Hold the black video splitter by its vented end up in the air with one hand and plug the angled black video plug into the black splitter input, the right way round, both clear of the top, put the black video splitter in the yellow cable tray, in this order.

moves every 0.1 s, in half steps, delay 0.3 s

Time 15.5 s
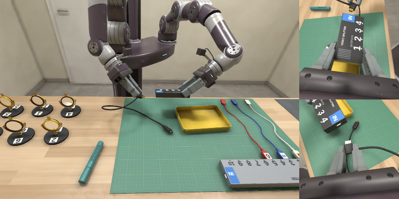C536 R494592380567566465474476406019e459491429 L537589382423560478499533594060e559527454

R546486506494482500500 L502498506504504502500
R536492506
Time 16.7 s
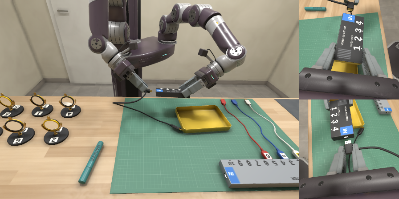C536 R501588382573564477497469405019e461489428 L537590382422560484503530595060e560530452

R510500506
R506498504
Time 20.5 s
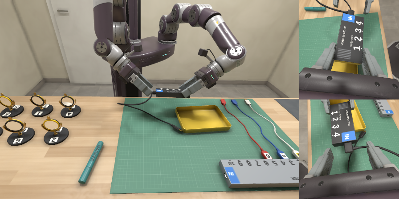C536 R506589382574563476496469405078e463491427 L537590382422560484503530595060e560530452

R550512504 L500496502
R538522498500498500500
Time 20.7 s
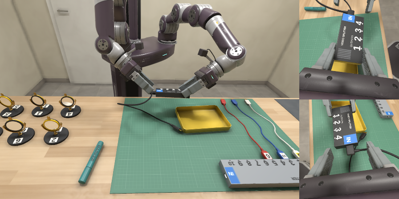C536 R508587384574563476496469405078e464489429 L537590382422560484503530595060e560530452

R520518497
R506508500
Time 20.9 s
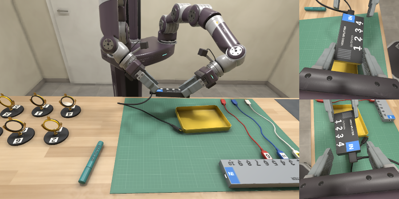C536 R513588384575562477496469405078e466489430 L537590382422560484503530595060e560530452

hold
hold
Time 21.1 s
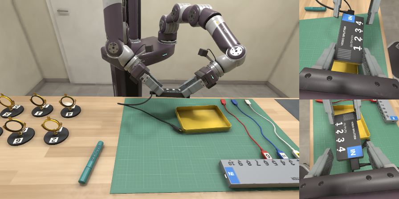C536 R517590384575563478497470405078e468491428 L537590382422560484503530595060e560531452

hold
R500498502500500500460
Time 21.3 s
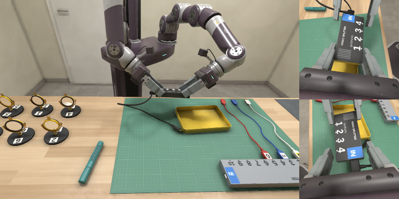C536 R517591383575563478497470405078e469492426 L537590382422560484503530595060e560530452

R500498502500500500460
R500498502500500500460
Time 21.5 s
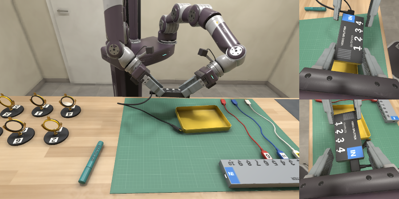C536 R517591383575562478497469405078e469492426 L537589382422560484503530595060e560530452

R500498504500500500490
R500498504500500500490
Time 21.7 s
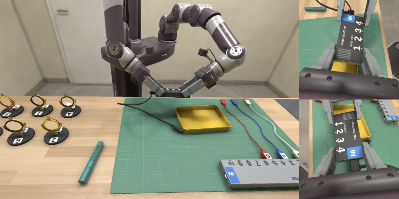C536 R517591383575563478497470405060e469492426 L537590382422560484503530595060e560530452

R500498502500500500490
hold
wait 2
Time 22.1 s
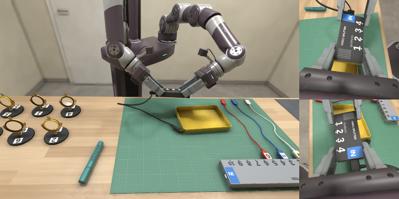C536 R517591383575563478497470405060e469492426 L537590382422560484503530595060e560530452

hold
hold
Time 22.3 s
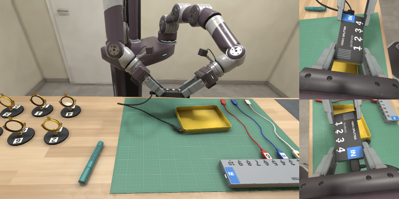C536 R517591383575562478497470405060e469492426 L537590382422560484503530595060e560530452

L500498504500502500520
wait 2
R500496504
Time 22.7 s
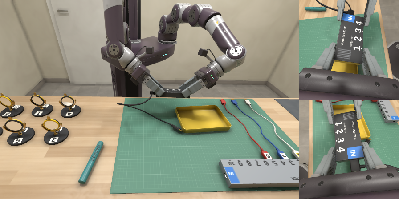C536 R517591383575562478497470405060e469492426 L537589382422560484503530595060e560530452

L506492504
L516484507498498502500
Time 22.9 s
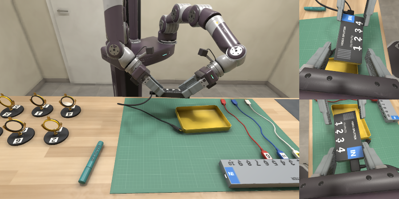C536 R517591383575563478497470405060e469492426 L537589382422561484504530595080e560531452

R516498489502498498500 L529470515494494500500
R540504464508496500500 L537454524490490498500
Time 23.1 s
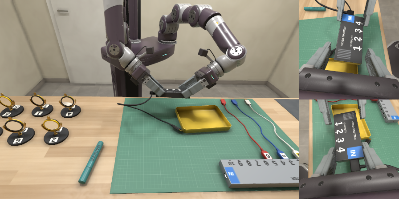C536 R517591383575563478497470405060e469492426 L537589382422560484504530595080e560531452

R562510449514494499500 L542446534486484497500
R576512448518492499500 L542450546482478495500
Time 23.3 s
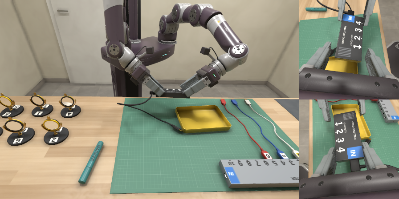C536 R517591383575563478497470405060e469492426 L540588383422560483502530595080e561530452

R584516462520492499500 L541456554482476495500
R591520480522492499500 L537462556484478493500
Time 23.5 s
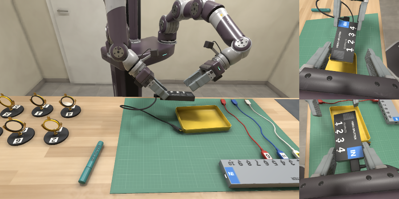C536 R522592378575564483500474403060e471494422 L544582385423559476498535594080e563524456

R594522492522490499500 L526472545488484495500
R588522500520490499500 L511486524494492496500
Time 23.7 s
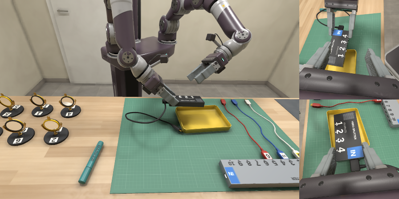C536 R531594372575565490503482402060e475497416 L548577390427559465490542590080e563514463

R566516503516492497500
R532506503
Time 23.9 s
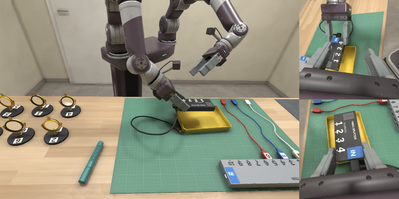C536 R541597371575566499507491401060e481501410 L552574395431558456484547587080e563506471

R506496502502500498500
hold
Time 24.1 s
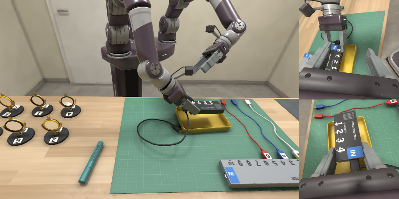C536 R550600371575566506510498401060e487506406 L553573397433557453482549585080e562503474

hold
hold
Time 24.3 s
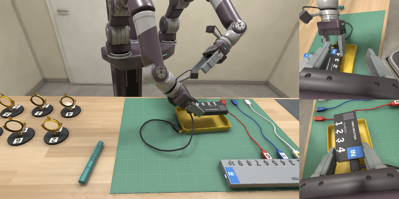C536 R552601370575565508511500401060e490508405 L553573397433558453483549586080e562503474

hold
hold
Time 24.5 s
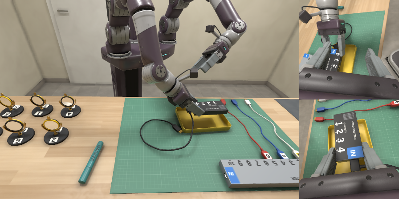C536 R552600371575565508511500401060e489508405 L553573397433558454483549586080e562503474

L500498502
hold
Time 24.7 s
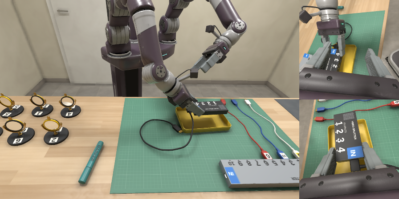C536 R552601371575565508511500401060e490508405 L553573397433558454483549586080e562503474

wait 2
R494520510
R489542517498498498500
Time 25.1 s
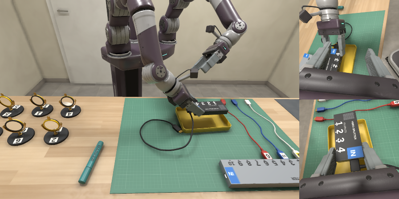C536 R552600371575565508511500401060e489508405 L553573397433558454483549586080e562503474

R491548514 L498498502
R494542508
